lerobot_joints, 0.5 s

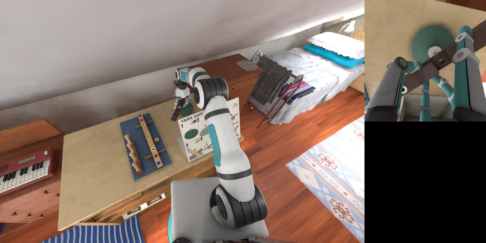R joints -10 55 63 -2 58 125, 756 119 119, 7 -1 -100, -40 -92 -2, 30, tips 0 -25 146, 99 -32 141, 12 18 145, -12 18 145, -89 -30 145. Torso joints 689. Base. Camera 19 182 828, 61 -5 -79, -8 -100 0
{"j1.pos": -10.1, "j2.pos": 54.9, "j3.pos": 63.1, "j4.pos": -1.5, "j5.pos": 58.0, "j6.pos": 124.6, "grip.pos": 19, "thumb_x.pos": 0.0, "thumb_y.pos": -24.8, "thumb_z.pos": 145.7, "index_x.pos": 98.7, "index_y.pos": -32.2, "index_z.pos": 140.8, "middle_x.pos": 11.9, "middle_y.pos": 18.4, "middle_z.pos": 144.7, "ring_x.pos": -12.2, "ring_y.pos": 18.3, "ring_z.pos": 145.1, "little_x.pos": -89.4, "little_y.pos": -29.6, "little_z.pos": 145.2, "t1.pos": 689.0, "forward.pos": 0.0, "left.pos": 0.0, "turn_left.pos": 0.0}

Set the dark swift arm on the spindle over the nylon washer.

{"j1.pos": -10.1, "j2.pos": 56.2, "j3.pos": 63.6, "j4.pos": -1.6, "j5.pos": 56.0, "j6.pos": 124.6, "grip.pos": 9, "thumb_x.pos": 0.0, "thumb_y.pos": 6.2, "thumb_z.pos": 124.7, "index_x.pos": 99.7, "index_y.pos": -32.6, "index_z.pos": 140.4, "middle_x.pos": 15.9, "middle_y.pos": -4.6, "middle_z.pos": 134.7, "ring_x.pos": -15.2, "ring_y.pos": -8.7, "ring_z.pos": 133.1, "little_x.pos": -89.5, "little_y.pos": -29.0, "little_z.pos": 145.2, "t1.pos": 689.1, "forward.pos": 0.1, "left.pos": -0.1, "turn_left.pos": 0.0}
